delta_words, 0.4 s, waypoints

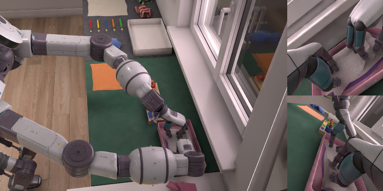R 226 1255 907, 1 97 24, 3 -24 97, 20, tips 21 39 153, 30 79 155, 6 79 155. L 206 1255 1041, 3 100 0, -100 3 -6, 19, tips 22 -38 153, 30 -78 155, 6 -78 155. Base. Camera 1287, 3 69 72, 100 -4 0

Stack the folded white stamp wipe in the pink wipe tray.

R down 3 away 1 tipaway 2 open 3t500497501i500500500m500500500 L right 1 down 5 open 1t499500500i500500500m500500500 B500500500
